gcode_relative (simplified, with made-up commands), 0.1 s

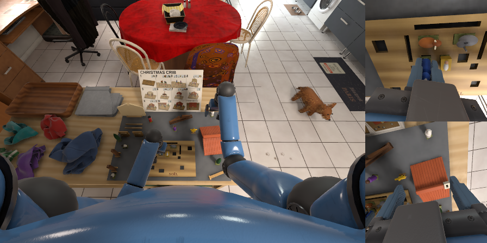R 553 -186 210, 10 0 -99, 0 -100 0, 94. L 378 135 63, 1 0 -100, -24 -97 -1, 19. Base. Head 0 60. Camera 97 0 910, 50 0 -87, 0 -100 0

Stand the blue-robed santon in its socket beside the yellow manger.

T2 G91 G1 X-0.1 Y0.4 Z-1.6 A0.0 B0.0 C0.0 S0.0
